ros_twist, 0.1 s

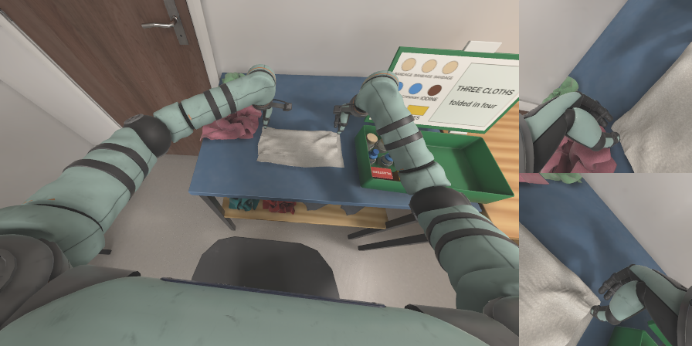R 583 -222 869, -19 0 -98, 98 -2 -19, 21, tips 13 22 104, 18 56 105, 3 56 105. L 588 35 867, -19 1 -98, -98 2 19, 20, tips 13 -23 104, 18 -55 106, 4 -56 105. Base. Head 6 54. Camera 135 6 1340, 46 6 -89, 10 -99 -1

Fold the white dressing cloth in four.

right_twist: {linear: {x: -0.070, y: 0.021, z: -0.007}, angular: {x: 0.03, y: -0.30, z: -0.08}}
right_gripper: {position: 0.021}
right_thumb: {thumb_x: 0.000, thumb_y: 0.000, thumb_z: 0.000}
right_index: {index_x: 0.000, index_y: 0.000, index_z: 0.000}
right_middle: {middle_x: 0.000, middle_y: 0.000, middle_z: 0.000}
left_twist: {linear: {x: -0.088, y: -0.007, z: -0.007}, angular: {x: 0.03, y: -0.29, z: 0.00}}
left_gripper: {position: 0.020}
left_thumb: {thumb_x: 0.000, thumb_y: 0.000, thumb_z: 0.000}
left_index: {index_x: 0.000, index_y: 0.000, index_z: 0.000}
left_middle: {middle_x: 0.000, middle_y: 0.000, middle_z: 0.000}
cmd_vel: {linear: {x: 0.000, y: 0.000}, angular: {z: 0.00}}
head: {pan: 0.00, tilt: 0.00}
